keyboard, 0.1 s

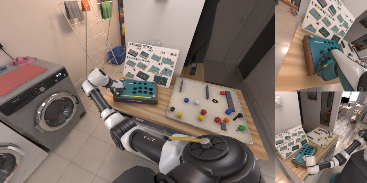R -130 535 546, 0 100 0, 73 0 69, 15, tips 14 32 124, 23 63 125, 6 62 125, -10 41 57, -22 41 52. Base. Head -38 42. Camera 611, 1 69 73, 100 -2 0

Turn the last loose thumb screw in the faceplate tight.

> d1 q10 z7 thumb 0 -2 0 index 0 2 0 middle 0 2 0
